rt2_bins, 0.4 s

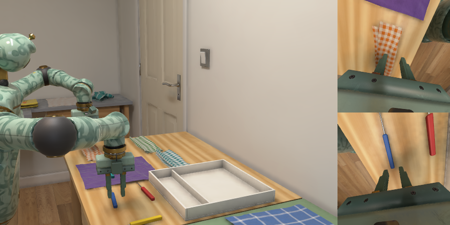R 441 -307 50, -1 0 -100, 99 -12 -1, 29. L 450 224 89, -1 0 -100, -100 0 1, 35. Base. Camera 190 -1307 521, 39 90 -21, 92 -40 -1

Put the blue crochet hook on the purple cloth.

0 127 129 112 129 127 127 193 128 128 128 128 128 128 174 128 128 128
